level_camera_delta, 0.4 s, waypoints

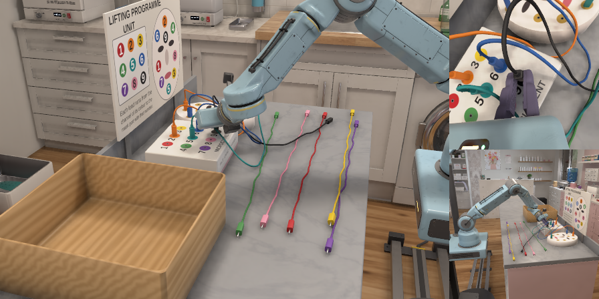R -16 468 1108, -30 60 74, 92 0 38, 11. Base. Camera 554, 0 44 90, 100 0 0

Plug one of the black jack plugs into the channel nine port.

R500510500500500500489
